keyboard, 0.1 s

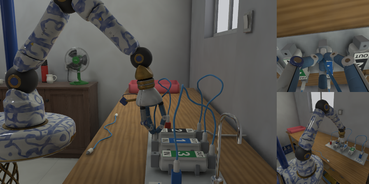R 54 279 824, 18 98 -4, 65 -9 75, 5, tips 0 -9 145, 9 6 146, -10 5 146. Base. Camera 384, 0 17 98, 100 1 0

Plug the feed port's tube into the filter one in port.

> a1 r2 z18 thumb 0 -3 0 index 2 1 0 middle -2 1 0
